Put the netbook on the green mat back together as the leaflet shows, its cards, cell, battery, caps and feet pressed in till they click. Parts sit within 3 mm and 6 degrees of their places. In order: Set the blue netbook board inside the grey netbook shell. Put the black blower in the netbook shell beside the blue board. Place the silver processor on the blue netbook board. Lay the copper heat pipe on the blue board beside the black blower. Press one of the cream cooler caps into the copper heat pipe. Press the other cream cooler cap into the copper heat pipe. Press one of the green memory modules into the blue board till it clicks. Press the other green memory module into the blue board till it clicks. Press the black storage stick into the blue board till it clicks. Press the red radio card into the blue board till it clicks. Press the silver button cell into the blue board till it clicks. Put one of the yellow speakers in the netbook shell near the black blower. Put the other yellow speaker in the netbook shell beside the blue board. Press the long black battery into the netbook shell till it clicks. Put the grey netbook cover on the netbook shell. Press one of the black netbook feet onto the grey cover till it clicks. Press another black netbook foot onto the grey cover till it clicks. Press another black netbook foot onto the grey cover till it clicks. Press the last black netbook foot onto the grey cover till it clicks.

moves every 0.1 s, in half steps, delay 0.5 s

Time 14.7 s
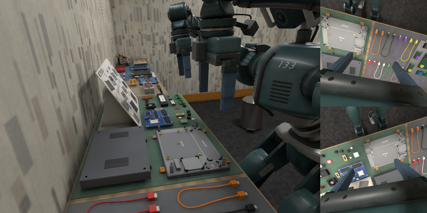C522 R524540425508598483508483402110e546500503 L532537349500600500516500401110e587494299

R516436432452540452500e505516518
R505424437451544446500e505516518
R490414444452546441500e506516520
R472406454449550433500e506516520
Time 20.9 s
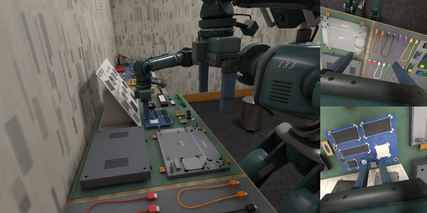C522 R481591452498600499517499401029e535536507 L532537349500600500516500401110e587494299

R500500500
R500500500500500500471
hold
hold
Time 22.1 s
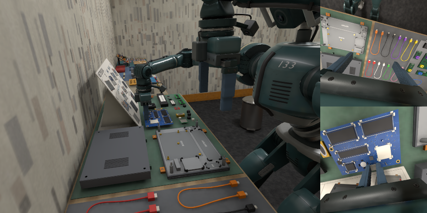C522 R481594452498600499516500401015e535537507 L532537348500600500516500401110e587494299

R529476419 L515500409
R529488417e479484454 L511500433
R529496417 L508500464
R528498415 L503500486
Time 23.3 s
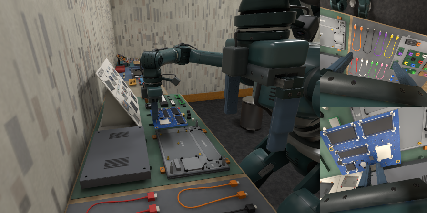C522 R494578415498600499516499401015e526529486 L538537315500600500516500401110e602507285

R508546476
R503540491
R500522500
hold
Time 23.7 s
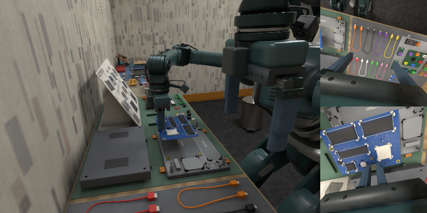C522 R500580397498600499516499401015e524528472 L538537315500600500516500401110e602507285

R501500502
hold
hold
R502506499
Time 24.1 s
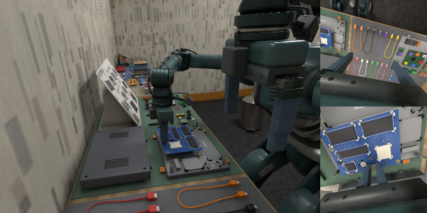C522 R502589393498600499516499401015e523532466 L538537315500600500516500401110e602506285

R504512499
R504512499
R500508500
R500506500
R500506500499500498500
R500506500
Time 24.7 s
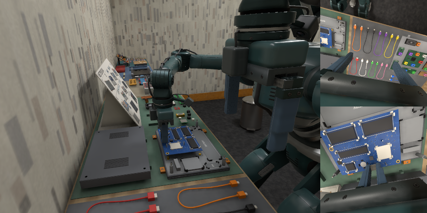C522 R502589393498600499516499401015e523533466 L538537315500600500516500401110e602506285

R500506500
R500506500
hold
R500502500
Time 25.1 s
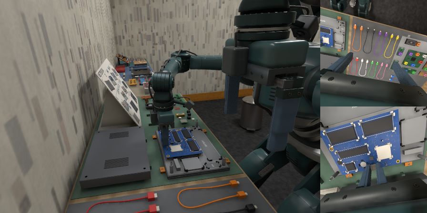C522 R502592393498600499516499401015e523534466 L538537315500600500516500401110e602507285

hold
hold
R502502499500500500525
hold
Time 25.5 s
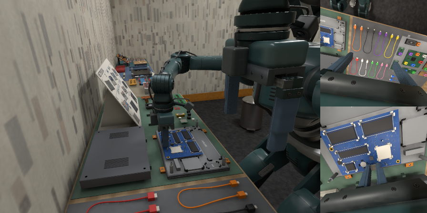C522 R502593393499600498516499401015e523535467 L538537315500600500516500401110e602507285

hold
hold
hold
hold
R498488501
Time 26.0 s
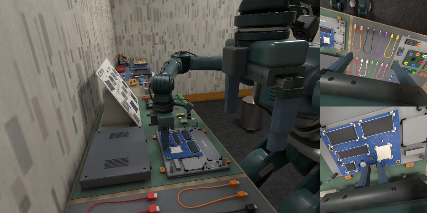C522 R502593393498600499516499401024e523535467 L538537315500600500516500401110e602507285

R498468504
R498464504
R499480503
hold
hold
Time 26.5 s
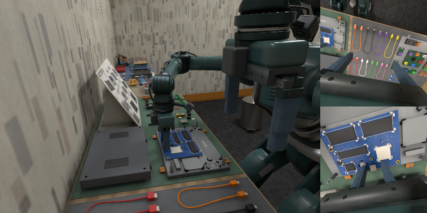C522 R502594393498600499516499401040e523535466 L538537315500600500516500401110e602507285

R499482506500500500526
R498468518
R493470548e505480544
R485482576e508486567
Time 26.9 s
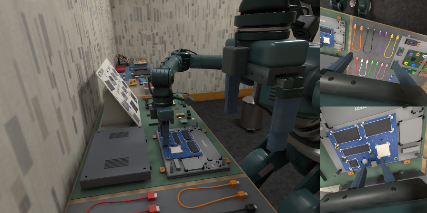C522 R502588393498600498516499401040e523533467 L538537315500600500516500401110e602507285

R481492599e513494587
R481496606e518500591
R482500607
R482500607
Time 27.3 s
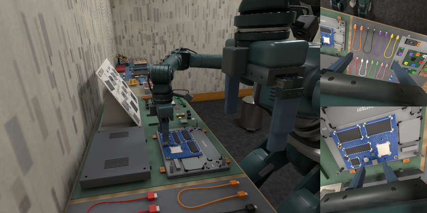C522 R502585395498600498516499401052e523532468 L538537315500600500516500401110e602506285

R482502607502498499500
R480500609
R480500609e539502570
R481500606e540502565
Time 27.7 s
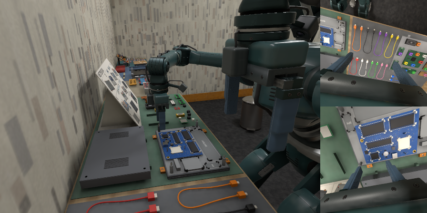C522 R498583413498600498516499401066e526530485 L538537315500600500516500401110e602507285

R479500607500498500500e542506561
R479500607e544506557
R480500609e542504549
R481500606
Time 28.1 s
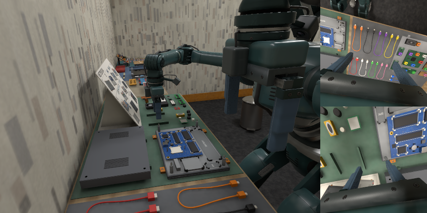C522 R494582436498600499517499402066e532532502 L538537315500600500516500401110e602506285

R479502607
R479504607500498500500
R480512601
R482522590
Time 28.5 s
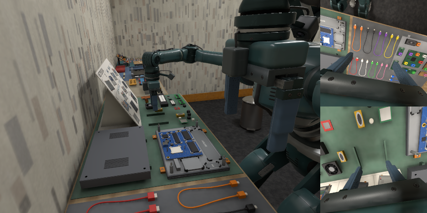C522 R490583459498600499518499402066e541533515 L538537315500600500516500401110e602507285

R488534563
R493540533
R497528514
R499510503
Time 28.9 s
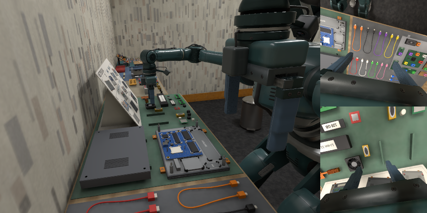C522 R485583481498600499519499402066e549534524 L538537315500600500516500401110e602506285

hold
hold
R498508501
R498518504
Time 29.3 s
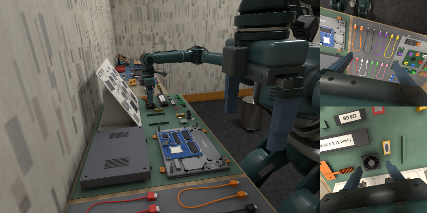C522 R483589495498600499519499402066e553537527 L538537315500600500516500401110e602507285

R499524503e500502500
R501524502e500500500
R500520500
R500514500
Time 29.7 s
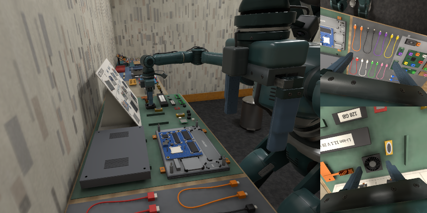C522 R483591496498600499519500402066e553537527 L538537315500600500516500401110e602507285

R500508500
hold
hold
R500500500500500500483
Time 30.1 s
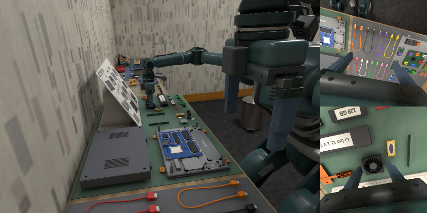C522 R482595496498600499519500402066e553538527 L538536315500600500516500401110e602506285

hold
hold
hold
R500496500
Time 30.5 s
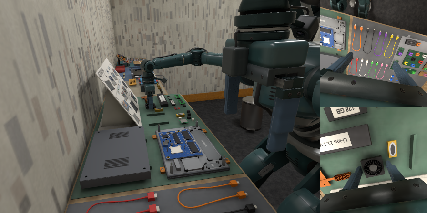C522 R482597496498600499519500402066e553538527 L538537315500600500516500401110e602506285

R501480497500500500496
R502460492
R509446470
R516444444
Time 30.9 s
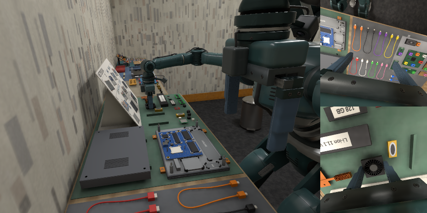C522 R482597496498600499519500402053e553538527 L538537315500600500516500401110e602506285

R525458417
R530478404e477484479
R533490397
R532496396
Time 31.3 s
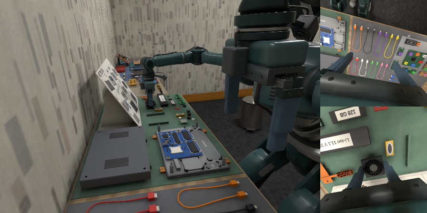C522 R483591495498600499519500402053e553538527 L538537315500600500516500401110e602506285

R531500394
R532502396500502500500
R532500396
R532500396e459490448
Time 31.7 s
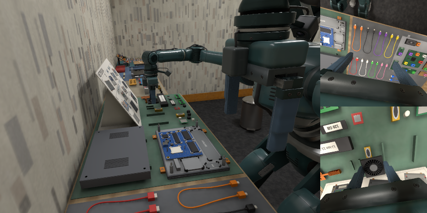C522 R488584477498600499519500402053e550535524 L538537315500600500516500401110e602506285

R532500396e459484441
R532500396
R532500398500502500500
R531500394
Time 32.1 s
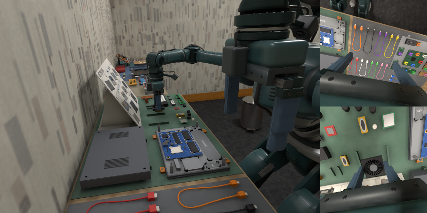C522 R495584455498600499518500402053e543533517 L538537315500600500516500401110e602507285

R531500394
R532498396e470492414
R531498397e477488413
R531500397
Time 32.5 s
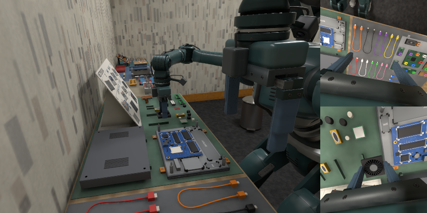C522 R502584433498600499518500402053e534531505 L538537315500600500516500401110e602507285

R531500394500502500500
R533500393
R531502394
R531506397e506502403
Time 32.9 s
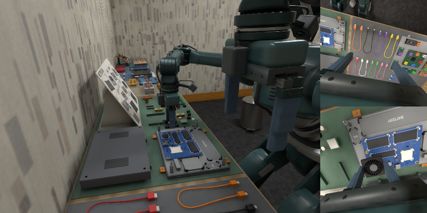C522 R509584411498600499517500402053e527530487 L538536315500600500516500401110e602506285

R529514405e511502411
R526526416
R516536447498500501500
R507538474
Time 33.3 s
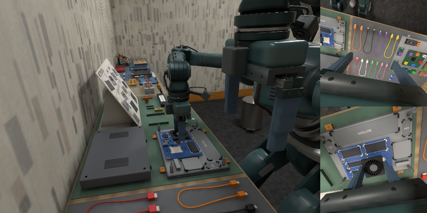C522 R516584388499600500516500401053e524529467 L538537315500600500516500401110e602506285

R500524493
hold
R500500500
hold
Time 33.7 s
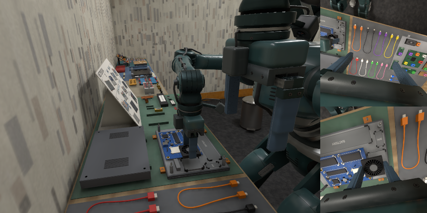C522 R522588370499600500516500401053e526530447 L538537315500600500516500401110e602506285

R500500500
R501502502499500498500
R503504501
R503506501
R502506499
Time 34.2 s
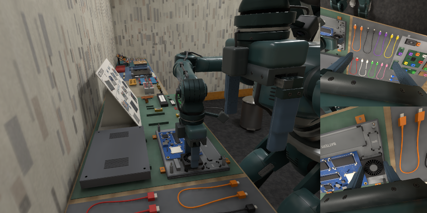C522 R522592368498600499516499401053e526534444 L538537315500600500516500401110e602506285

R500506500
R500504500
R500504500
R500504500
R500506500
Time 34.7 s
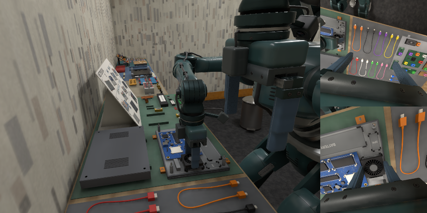C522 R523593368499600498516498401053e526534445 L538537315500600500516500401110e602506285

hold
R500502500
hold
R500502500499500498500
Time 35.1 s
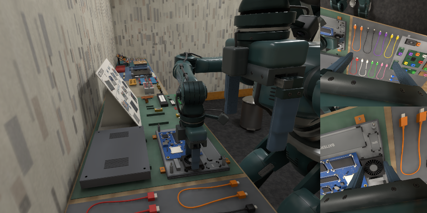C522 R523594368499600498516498401053e526535444 L538537315500600500516500401110e602506285

hold
R500502500500500500510
R500502500500500500506
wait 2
R500496500
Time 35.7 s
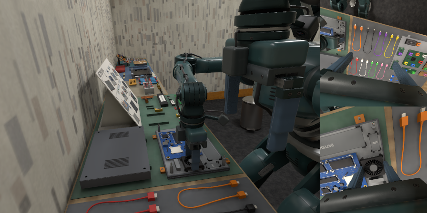C522 R523594368499600498516498401053e526535445 L538537315500600500516500401110e602506285

R499482503
R500466512
R500464540
R501470568e489476567
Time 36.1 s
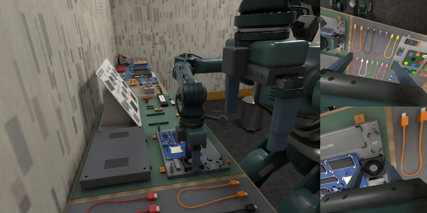C522 R523595368500600497516498401059e526535445 L538537315500600500516500401110e602506285

R501482590e489480586
R502492602503500501500
R501498604
R502500606
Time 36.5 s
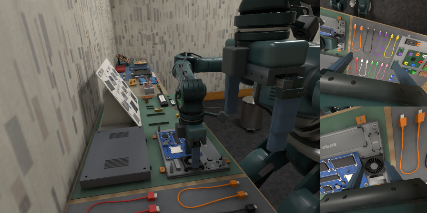C522 R523591369500600497516498401059e526534446 L538537315500600500516500401110e602506285

R502500606
R501500604
R502500606e528498601
R502502606e536498599
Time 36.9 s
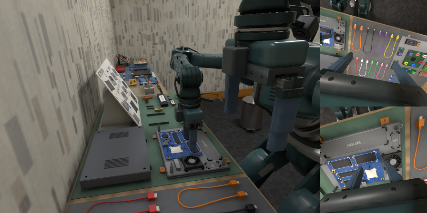C522 R523587386499600498516498401059e523530463 L538537315500600500516500401110e602506285

R503502603e543502599
R501502604503500501500
R501502600
R501506590
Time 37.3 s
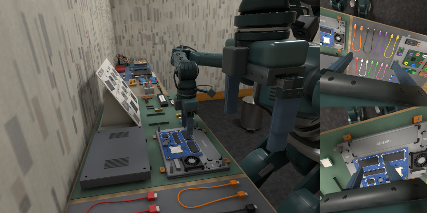C522 R523587408499600498516498401059e526531485 L538537315500600500516500401110e602506285

R503514567
R501520542
R501516521
R500506507
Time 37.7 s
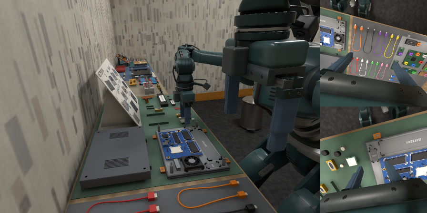C522 R523587430498600498516499401059e534531506 L538537315500600500516500401110e602506285

hold
hold
hold
R500504500500500500474
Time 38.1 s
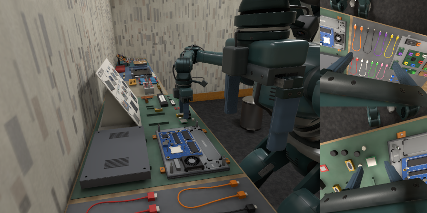C522 R523589445498600499516499401059e544534518 L538537315500600500516500401110e602506285

R500510500
R500514500
R500516500
R500520500
R502524499
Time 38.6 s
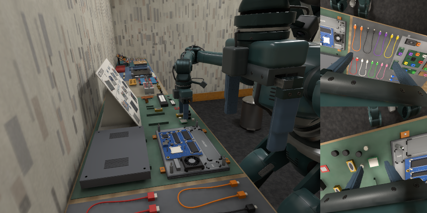C522 R523590446498600499516500401059e544534519 L538537315500600500516500401110e602506285

R500520500500502500500
R499514498
R500508500
hold
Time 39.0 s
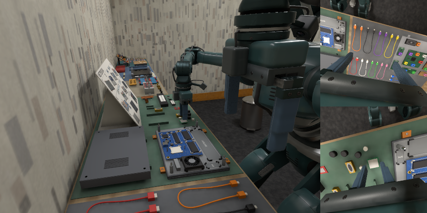C522 R523593446498600499516500401033e544536519 L538537315500600500516500401110e602506285

R500500500
hold
R500500500500500500491
hold
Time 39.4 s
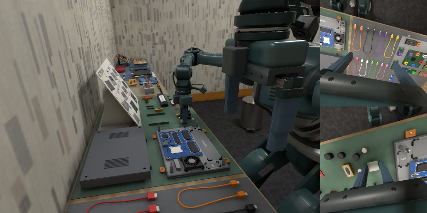C522 R523597445498600499515500401033e544537519 L538537315500600500516500401110e602506285

hold
hold
R500498500500500500492
R499482498
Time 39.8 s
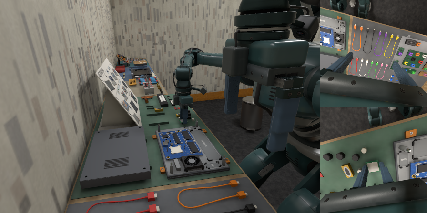C522 R523597445498600499516500401033e544537519 L538537315500600500516500401110e602506285

R497464492
R494456468e479472475
R487456444
R481468419
R479482406
